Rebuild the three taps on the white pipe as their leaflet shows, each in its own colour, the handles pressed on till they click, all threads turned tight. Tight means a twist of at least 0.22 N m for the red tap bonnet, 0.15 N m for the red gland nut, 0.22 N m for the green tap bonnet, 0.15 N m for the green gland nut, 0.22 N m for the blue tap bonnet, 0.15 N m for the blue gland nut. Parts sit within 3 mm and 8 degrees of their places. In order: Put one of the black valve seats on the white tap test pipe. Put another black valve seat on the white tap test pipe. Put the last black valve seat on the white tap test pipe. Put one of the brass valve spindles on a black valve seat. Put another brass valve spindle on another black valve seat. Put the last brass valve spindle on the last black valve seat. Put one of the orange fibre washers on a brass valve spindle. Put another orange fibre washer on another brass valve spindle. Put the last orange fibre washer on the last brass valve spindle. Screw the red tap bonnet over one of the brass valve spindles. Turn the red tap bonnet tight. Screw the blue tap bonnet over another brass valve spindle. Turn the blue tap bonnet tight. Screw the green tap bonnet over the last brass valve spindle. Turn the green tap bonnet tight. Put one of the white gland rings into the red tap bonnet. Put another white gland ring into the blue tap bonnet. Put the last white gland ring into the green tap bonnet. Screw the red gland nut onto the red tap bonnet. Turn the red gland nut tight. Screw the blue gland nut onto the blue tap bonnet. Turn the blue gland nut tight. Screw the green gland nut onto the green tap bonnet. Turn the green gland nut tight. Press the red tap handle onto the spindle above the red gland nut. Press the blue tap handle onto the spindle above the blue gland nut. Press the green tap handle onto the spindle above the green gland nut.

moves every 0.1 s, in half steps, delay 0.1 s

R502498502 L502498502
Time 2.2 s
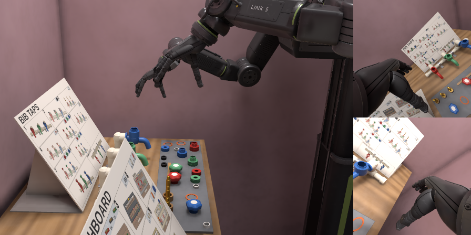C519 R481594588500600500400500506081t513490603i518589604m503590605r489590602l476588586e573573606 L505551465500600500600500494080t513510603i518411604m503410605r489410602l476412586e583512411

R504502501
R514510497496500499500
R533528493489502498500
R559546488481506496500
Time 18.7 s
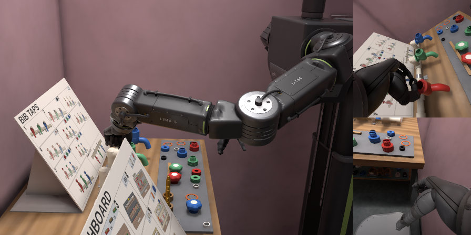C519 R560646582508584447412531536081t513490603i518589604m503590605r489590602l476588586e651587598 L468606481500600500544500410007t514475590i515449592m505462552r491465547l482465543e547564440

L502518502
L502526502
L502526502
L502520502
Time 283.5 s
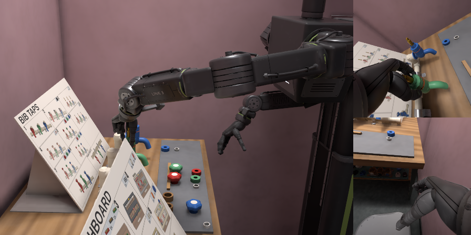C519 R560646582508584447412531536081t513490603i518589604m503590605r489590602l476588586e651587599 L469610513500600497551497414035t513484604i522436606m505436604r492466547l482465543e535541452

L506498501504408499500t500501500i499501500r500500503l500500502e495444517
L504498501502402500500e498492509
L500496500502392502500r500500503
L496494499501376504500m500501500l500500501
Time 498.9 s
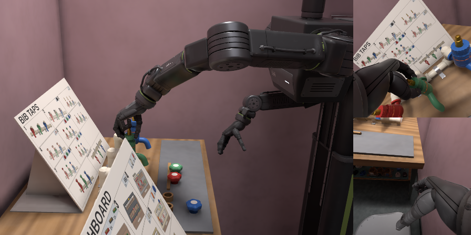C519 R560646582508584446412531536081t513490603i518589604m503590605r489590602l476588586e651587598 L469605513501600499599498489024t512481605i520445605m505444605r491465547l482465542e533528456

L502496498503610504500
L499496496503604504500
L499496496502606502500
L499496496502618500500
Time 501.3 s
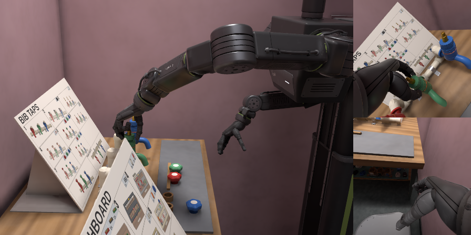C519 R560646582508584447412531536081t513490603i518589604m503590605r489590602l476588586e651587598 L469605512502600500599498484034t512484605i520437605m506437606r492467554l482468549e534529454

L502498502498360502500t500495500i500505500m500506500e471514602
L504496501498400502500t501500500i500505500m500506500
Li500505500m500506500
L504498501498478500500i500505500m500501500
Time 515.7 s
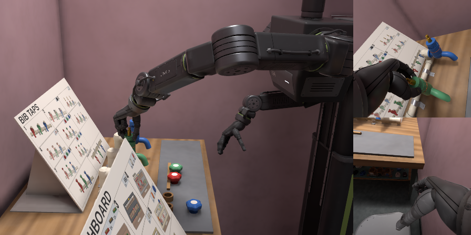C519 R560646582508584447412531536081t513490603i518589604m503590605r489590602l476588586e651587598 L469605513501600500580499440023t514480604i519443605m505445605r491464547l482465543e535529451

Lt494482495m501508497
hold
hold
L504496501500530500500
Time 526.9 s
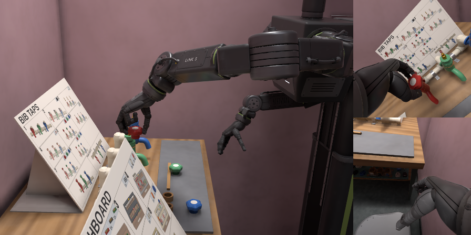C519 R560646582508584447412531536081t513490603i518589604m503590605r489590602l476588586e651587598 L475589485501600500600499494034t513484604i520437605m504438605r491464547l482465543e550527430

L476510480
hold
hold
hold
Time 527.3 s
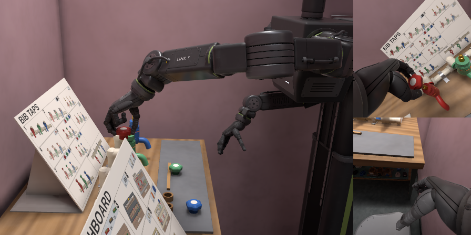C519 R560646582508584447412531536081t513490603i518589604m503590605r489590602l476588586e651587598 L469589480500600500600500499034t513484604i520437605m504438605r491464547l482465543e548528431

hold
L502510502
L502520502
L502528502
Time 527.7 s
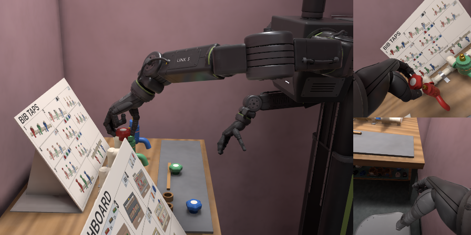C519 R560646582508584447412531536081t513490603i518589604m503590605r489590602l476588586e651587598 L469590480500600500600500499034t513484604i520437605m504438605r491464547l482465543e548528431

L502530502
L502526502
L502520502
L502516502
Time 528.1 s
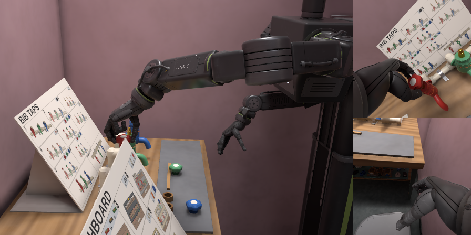C519 R560646582508584447412531536081t513490603i518589604m503590605r489590602l476588586e651587598 L469595480500600500600500499034t513484604i520437605m504438605r491464547l482465543e548531432

L502514502
L502516502
L500520500
L500520500
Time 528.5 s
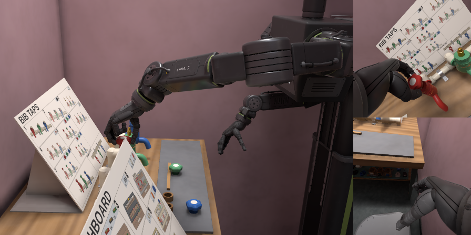C519 R561646582508584447412531536081t513490603i518589604m503590605r489590602l476588586e651587598 L469596480499600500600501499034t513484604i520437605m504438605r491464547l482465543e547532432

hold
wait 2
L502508500
L502500500
L502490500
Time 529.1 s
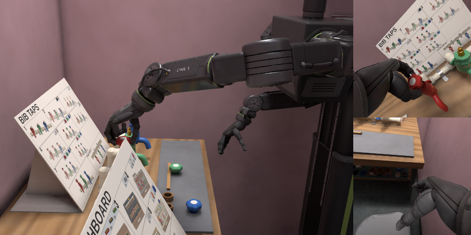C519 R561646582508584447412531536081t513490603i518589604m503590605r489590602l476588586e651587598 L469596480499600500600501499034t512484604i520437605m504438605r491464547l482465543e547532432

L500482500e502484500
L502474502
L502472502
L502476502
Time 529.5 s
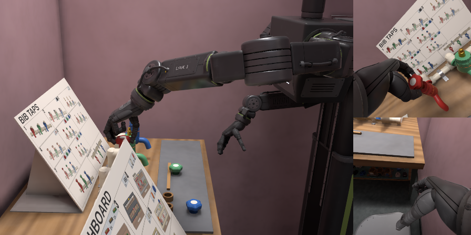C519 R560646582508584447412531536081t513490603i518589604m503590605r489590602l476588586e651587598 L469594480500600500600500499034t512484604i520437605m504438605r491464547l482465543e548530432

L502482502
hold
hold
L502490502
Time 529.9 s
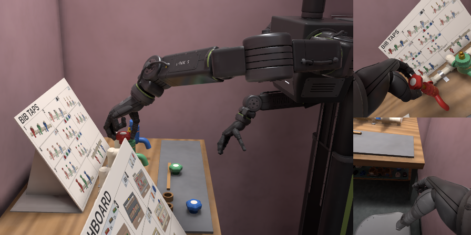C519 R560646582508584447412531536081t513490603i518589604m503590605r489590602l476588586e651587598 L469592480500600500600500499034t512484604i520437605m504438605r491464547l482465543e548529432

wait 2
L502500502
L502508502
L502516502
L502520502t502472492i498515497m500514496
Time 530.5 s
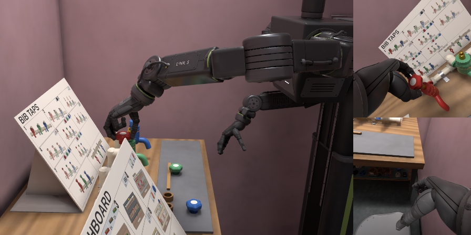C519 R560646582508584447412531536081t513490603i518589604m503590605r489590602l476588586e651587598 L469592480500600500600500499034t512484604i520437605m504438605r491464547l482465543e548529432

L502518500t501490498i499505499m500505499
Lt500501500i500499500m500499500
Lt500501500i500499500m500499500
L502498502t500501500i500498500m500498500
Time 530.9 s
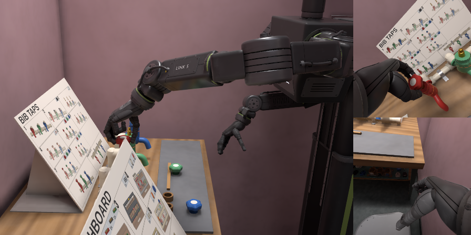C519 R560646582508584447412531536081t513490603i518589604m503590605r489590602l476588586e651587598 L469595480500600500600500499036t512486604i520436605m504437605r491464547l482465543e548531432

Lt500501500i500498500m500498500
L502496502t500506500i500494500m500494500r500501501l500500501
L502484502t500508500i500493500m500492500r500502503l500501503
L502472502t500505500i500495500m501495500r500501505
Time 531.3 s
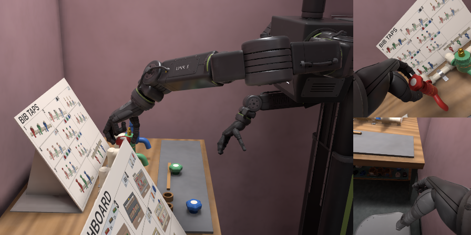C519 R560646582508584447412531536081t513490603i518589604m503590605r489590602l476588586e651587598 L469595480500600500600500499041t512487604i520434605m504435605r491464547l482465543e548531432

L502464502t500501500i500499500m501499500r500501503l500501505
L502466502i500501500r500500502
L502476500r500500502l501501503
Li500501500
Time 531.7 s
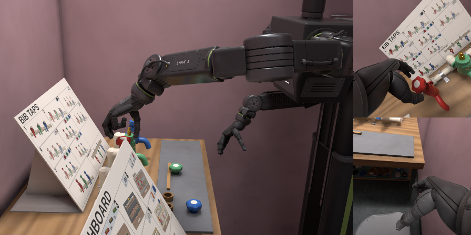C519 R560646582508584447412531536081t513490603i518589604m503590605r489590602l476588586e651587598 L469590480500600500600500499051t512493605i520428605m505429605r491466552l482467548e548529432

Lr500500502
Lr500500502l500500501
L502498502
Lr500500502
Lr500500501
L504496499t500501500i500499500m500499500
L513490493500506500500
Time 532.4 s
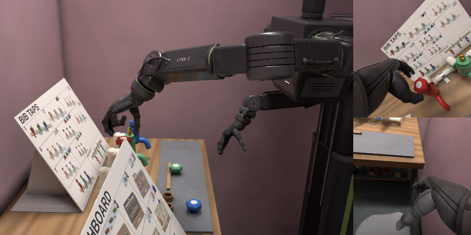C519 R560646582508584447412531536081t513490603i518589604m503590605r489590602l476588586e651587598 L469589480500600500600500499050t512492605i520429605m505430605r492466555l482467550e548529431

L526482485500512500500
L553484469500524500500e552488453
L581492455500534500500
L604512449500544500500
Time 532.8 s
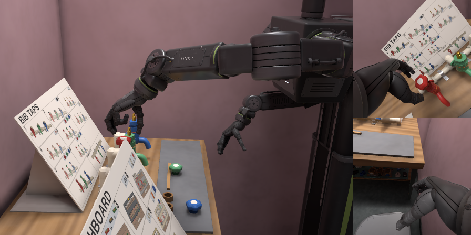C519 R560646582508584447412531536081t513490603i518589604m503590605r489590602l476588586e651587598 L472587478500600500600500494052t512493605i520428605m505429605r492466555l482467550e552528428

L614534449502548498500
L615554455502550498500
L613568461502550498500
L608580468500550500500
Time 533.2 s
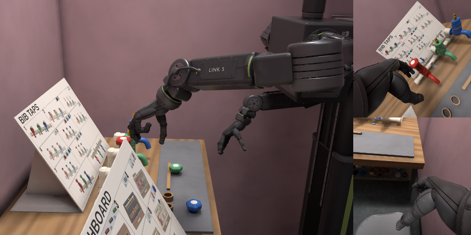C519 R560646582508584447412531536081t513490603i518589604m503590605r489590602l476588586e651587598 L489591470500600500595500469052t512493605i520428605m505429605r492466555l482467550e568530416

L601588474500550500500e575530469
L594598479500550500500e555526479
L582602484500550498500
L567598487500544498500
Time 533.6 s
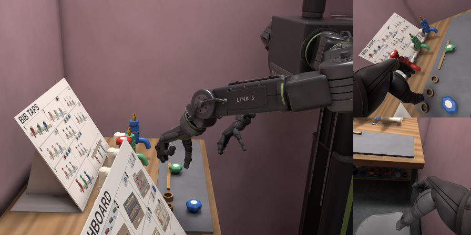C519 R560646582508584447412531536081t513490603i518589604m503590605r489590602l476588586e651587598 L506605465499600500583500444052t512493605i520428605m505429605r492466555l482467550e581536410

L551588490500538498500
L536568495500528500500
L522548498500520500500
L512526500
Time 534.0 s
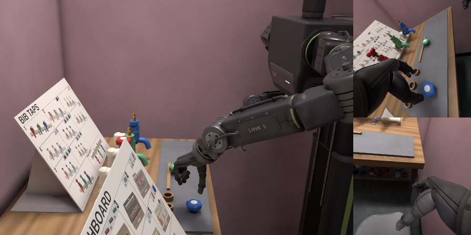C519 R560646582508584447412531536081t513490603i518589604m503590605r489590602l476588586e651587598 L515620463500600500568500426052t512493605i520428605m505429605r492466555l482467550e583539410

L506512501
hold
hold
hold
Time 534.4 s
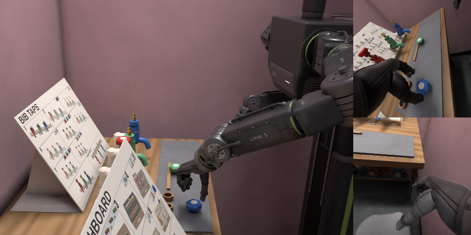C519 R560646582508584447412531536081t513490603i518589604m503590605r489590602l476588586e651587598 L517623463500600500564500423052t512493605i520428605m505429605r492466555l482467550e583541410

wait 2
L500510502
L500524502
L502538502
L500542500
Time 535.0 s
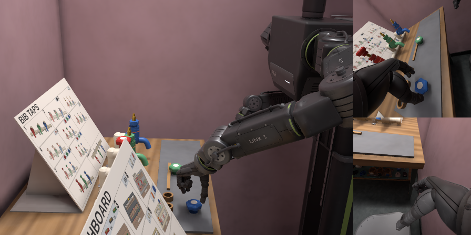C519 R560646582508584447412531536081t513490603i518589604m503590605r489590602l476588586e651587598 L517626463500600500564500423052t512493605i520428605m505429605r492466555l482467550e582541410

L502538500
L500528502
L502516502
hold
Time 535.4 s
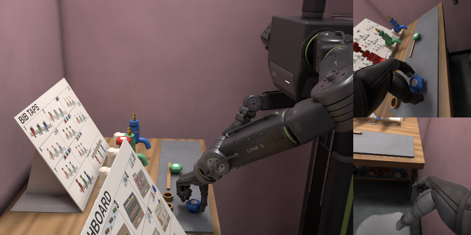C519 R560646582508584447412531536081t513490603i518589604m503590605r489590602l476588586e651587598 L517632463500600500564500423052t512493605i520428605m505429605r492466555l482467550e580543411

hold
Lt500497500i500502500m500503500
Lt500495500i500505500m500505500
L500500502m500505500
Lt500495500i500505500m500505500
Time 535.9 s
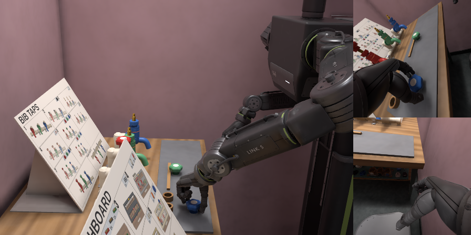C519 R560646582508584447412531536081t513490603i518589604m503590605r489590602l476588586e651587598 L517632463500600500564500423048t512491605i520430605m505431605r492466555l482467550e579544411

Lt500496500i500505500m500505500
Lt500496500i500505500m500505500
Lt500501500i500505500m500503500
Lt501493499i500503499m500503499
Lt502478495i499509498m500509497r500500498l500500498
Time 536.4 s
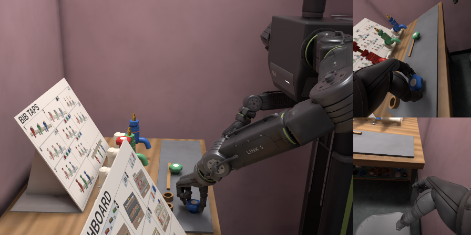C519 R560646582508584447412531536081t513490603i518589604m503590605r489590602l476588586e651587598 L517632463500600500564500423038t512488605i520437606m505437606r492466555l482467550e579544411

Lt504464488i498515496m500515494l501500498
L500496502t504463487i498517496m500516494r500500497
L500484502t503464487i498520495m499519493l501499498
L500470502r500500498l501500498
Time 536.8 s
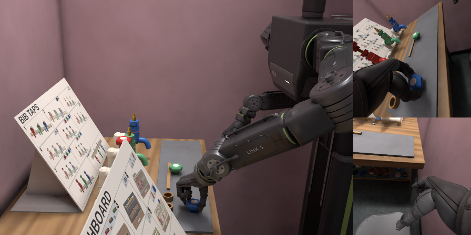C519 R560646582508584447412531536081t513490603i518589604m503590605r489590602l476588586e651587598 L517632463500600500564500423034t513485604i520437605m505438605r492466553l482467549e579544411

L502462502r500500498
L502462502t504464486m500518493r500500498l500500498e515482493
hold
L500486502m500517494r500500498l500500498
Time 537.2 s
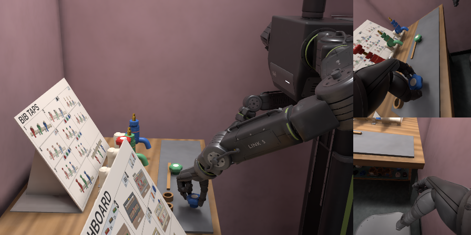C519 R560646582508584447412531536081t513490603i518589604m503590605r489590602l476588586e651587598 L517627463500600500564500423034t513485604i520438605m504439605r492466551l483467546e581542410

hold
hold
Lt503464486m500518493r500499498l500499499
hold
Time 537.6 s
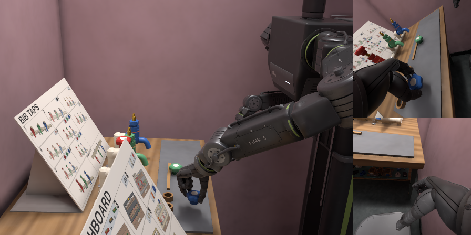C519 R560646582508584447412531536081t513490603i518589604m503590605r489590602l476588586e651587598 L517626463500600500564500423034t513485604i520437605m505438605r492466548l482466544e582541410

L498496509
L490490520500496500500
L478478543500488500500
L463466569500480500500r500499499l500499499
L451454589500474500500
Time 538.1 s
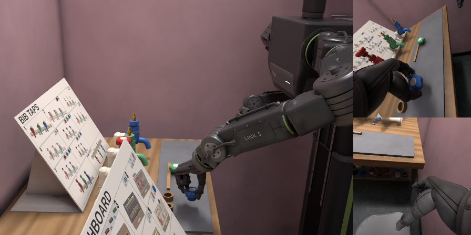C519 R560646582508584447412531536081t513490603i518589604m503590605r489590602l476588586e651587598 L515624466501600500567500426034t512485604i520437605m505438605r492465548l482466544e580541411

L443444603500470502500
L440438610500466502500
L440436610500464502500
L440434610500464502500
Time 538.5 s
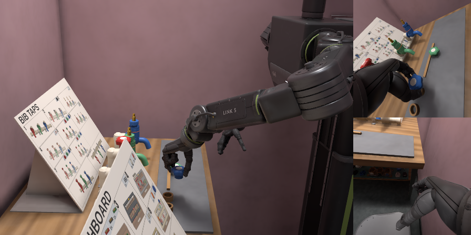C519 R560646582508584447412531536081t513490603i518589604m503590605r489590602l476588586e651587598 L505616482501600500578499438034t512485604i520437605m505438605r492465547l482465543e569541415

L440434610500464502500e409492565
L441434612500466502500
L439434612500466502500
L441436612500466502500
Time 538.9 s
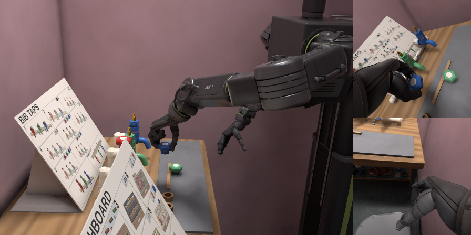C519 R560646582508584447412531536081t513490603i518589604m503590605r489590602l476588586e651587598 L495605500501600500589499454034t512485604i520437605m505438605r492465547l482465543e554540425

L441438612500466502500
L441440612500466502500e422478609
L441442614500466502500
L439448614500466502500
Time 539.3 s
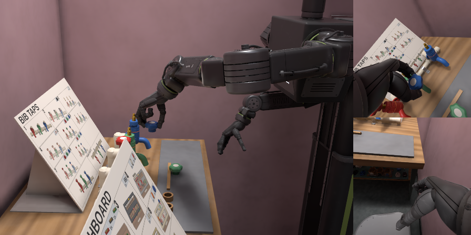C519 R560646582508584447412531536081t513490603i518589604m503590605r489590602l476588586e651587598 L485595518500600500596499472034t512485604i520437605m505438605r492465547l482465543e540538441

L439456614500468502500
L444466607500470502500
L449478594500474502500e468494625
L460492575500478502500e480500602
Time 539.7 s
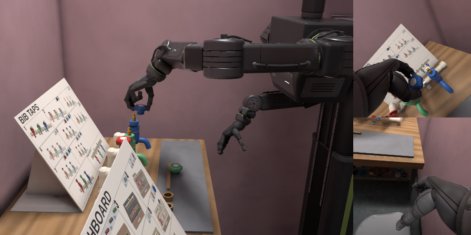C519 R560646582508584447412531536081t513490603i518589604m503590605r489590602l476588586e651587598 L474589536500600500599500490034t512485604i520437605m505438605r492465547l482465543e530535462

L472502555500484502500e489504576
L484506534500490502500e494504552
hold
hold
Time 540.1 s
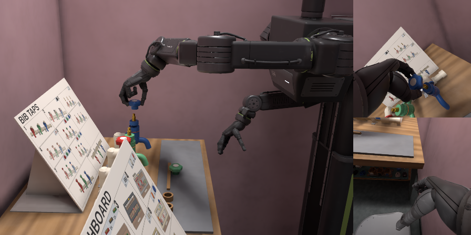C519 R560647582508584447412531536081t513490603i518589604m503590605r489590602l476588586e651587598 L470589545500600500600500499034t512485604i520437605m505438605r492465547l482465543e528536477

L500500498
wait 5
L502498498
hold
hold
L502508498
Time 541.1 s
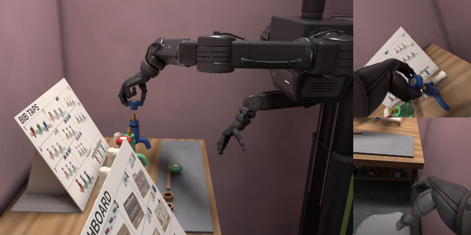C519 R560646582508584447412531536081t513490603i518589604m503590605r489590602l476588586e651587598 L469589545500600500600500499034t512485604i520437605m505438605r492465547l482465543e528536478

L502518498
L502528498
L502530500
L502526500
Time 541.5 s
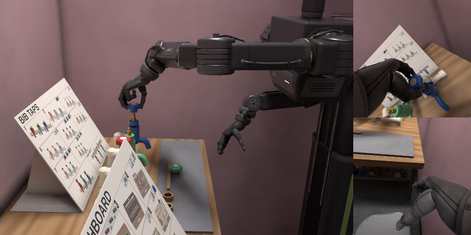C519 R560646582508584447412531536081t513490603i518589604m503590605r489590602l476588586e651587598 L469591545500600500600500499034t512485604i520437605m505438605r492465547l482465543e528537478

L502520500
L504516497
L504516497
L504516497
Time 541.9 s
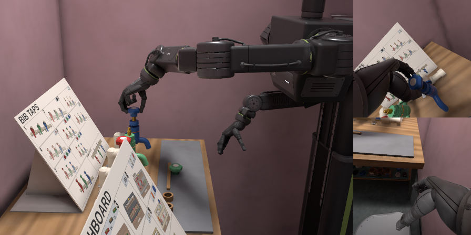C519 R560646582508584447412531536081t513490603i518589604m503590605r489590602l476588586e651587598 L469595545500600500600500499034t512485604i520437605m505438605r492465547l482465543e528539478

L502520500
hold
hold
hold
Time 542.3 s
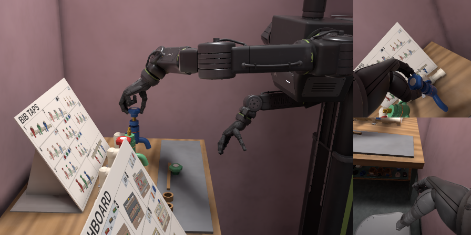C519 R561646582508584447412531536081t513490603i518589604m503590605r489590602l476588586e651587598 L469596545499600500600501499034t512484604i520438605m505439605r492465547l482465543e528540478

hold
L502508498
L502498498
L500488498
L500480498
L502474500
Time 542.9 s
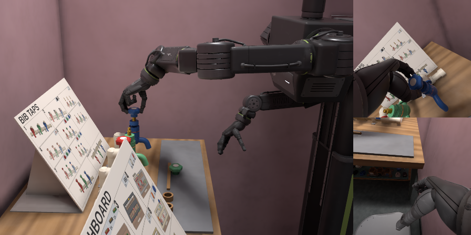C519 R560647582508584447412531536081t513490603i518589604m503590605r489590602l476588586e651587598 L469595545500600500600500499034t512485604i520438605m505438605r492465547l482465543e528540478

L504472499
L504476499
L502482500
hold
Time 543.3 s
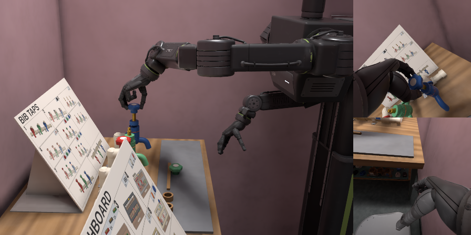C519 R560646582508584447412531536081t513490603i518589604m503590605r489590602l476588586e651587598 L469592545500600500600500499034t512485604i520437605m505438605r492465547l482465543e528538478

hold
hold
L504498499
L504506499
L504514499
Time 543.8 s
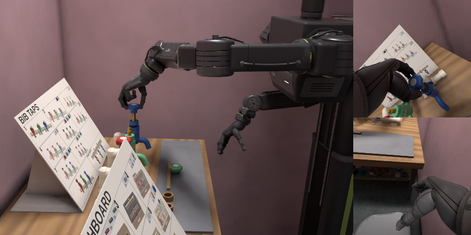C519 R560646582508584447412531536081t513490603i518589604m503590605r489590602l476588586e651587598 L469592545500600500600500499034t512485604i520437605m505438605r492465547l482465543e528538478

L504520497t503472492i498515497m500514495e499508504
L502518498t501490499i499505500m500505499e500502502
Lt500501500i500499500m500499500
Lt500501500i500499500
